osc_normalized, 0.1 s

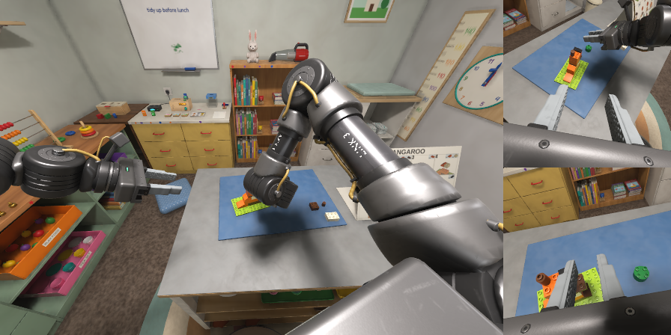R 556 -281 947, 80 -23 -55, -28 -96 0, 26. L 502 35 1095, 12 -81 -57, -99 -16 1, 50. Base. Camera 128 -32 1412, 71 -30 -64, -39 -92 0

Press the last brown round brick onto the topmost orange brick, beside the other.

[-0.042, -0.095, -0.025, 0.001, 0.001, 0.014, 0.52, 0.000, 0.000, 0.000, 0.000, 0.000, 0.000, 0.10, 0.000, 0.000, 0.000]
